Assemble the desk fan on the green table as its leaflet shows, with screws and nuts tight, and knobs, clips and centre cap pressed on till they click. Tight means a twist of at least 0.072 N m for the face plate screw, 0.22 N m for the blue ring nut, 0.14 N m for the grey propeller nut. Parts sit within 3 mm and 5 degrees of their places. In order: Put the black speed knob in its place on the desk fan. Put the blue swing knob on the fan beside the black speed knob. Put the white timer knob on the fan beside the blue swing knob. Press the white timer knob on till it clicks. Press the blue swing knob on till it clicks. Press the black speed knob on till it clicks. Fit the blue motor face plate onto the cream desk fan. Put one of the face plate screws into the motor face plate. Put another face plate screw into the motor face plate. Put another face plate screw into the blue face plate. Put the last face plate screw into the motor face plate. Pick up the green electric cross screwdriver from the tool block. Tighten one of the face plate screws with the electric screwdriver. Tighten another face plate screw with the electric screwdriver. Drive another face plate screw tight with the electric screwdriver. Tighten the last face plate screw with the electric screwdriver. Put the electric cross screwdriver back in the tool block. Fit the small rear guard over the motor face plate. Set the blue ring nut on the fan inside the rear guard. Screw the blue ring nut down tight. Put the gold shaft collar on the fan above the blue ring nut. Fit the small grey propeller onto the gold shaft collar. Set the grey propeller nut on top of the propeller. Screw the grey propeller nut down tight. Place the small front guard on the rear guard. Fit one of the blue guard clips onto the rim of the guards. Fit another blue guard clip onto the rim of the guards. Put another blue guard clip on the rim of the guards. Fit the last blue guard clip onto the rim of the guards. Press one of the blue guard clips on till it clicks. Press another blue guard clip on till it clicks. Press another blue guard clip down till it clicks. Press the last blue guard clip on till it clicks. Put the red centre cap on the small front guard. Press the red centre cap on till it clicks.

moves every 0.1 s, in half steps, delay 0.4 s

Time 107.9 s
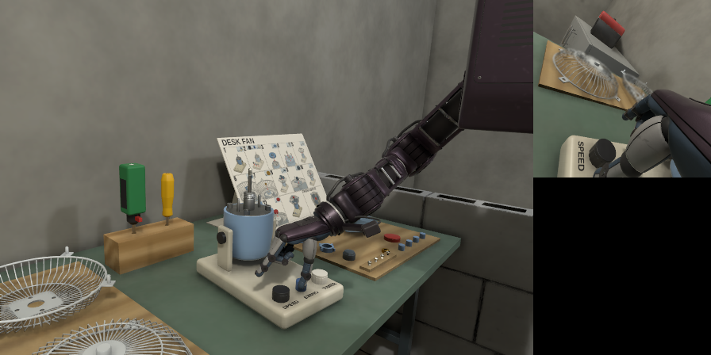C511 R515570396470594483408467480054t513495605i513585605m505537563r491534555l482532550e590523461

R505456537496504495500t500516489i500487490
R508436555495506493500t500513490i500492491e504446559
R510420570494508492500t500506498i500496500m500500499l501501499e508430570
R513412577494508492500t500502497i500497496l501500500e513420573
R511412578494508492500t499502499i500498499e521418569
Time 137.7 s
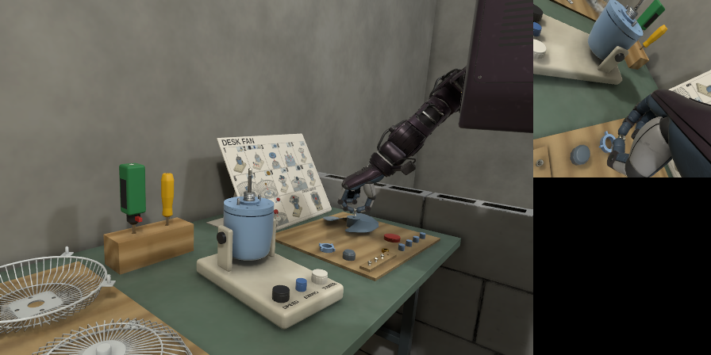C511 R554555455500600507401499511000t515529590i515547592m506536559r492534553l482533548e620483492

R384476473e393484469
R384486473e397484463
R384492473e403494456
R391496474e416498455
R404496478
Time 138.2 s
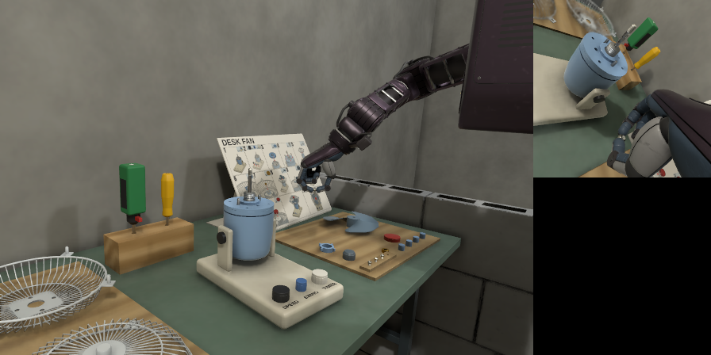C511 R528545449501600507401500511000t515529590i515547592m506536559r492534553l482533548e594478489

R420500482
R449510487
R473520492t500501500i501498499
R490518498
hold
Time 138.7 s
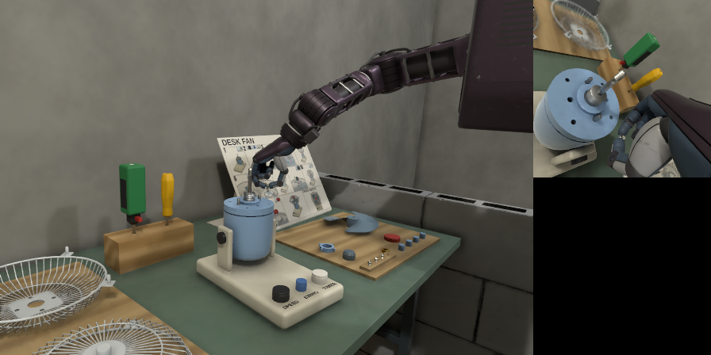C511 R503543444501600507401500511000t515529590i515547592m506536559r492534553l482533548e574477478

hold
hold
hold
hold
R503498497
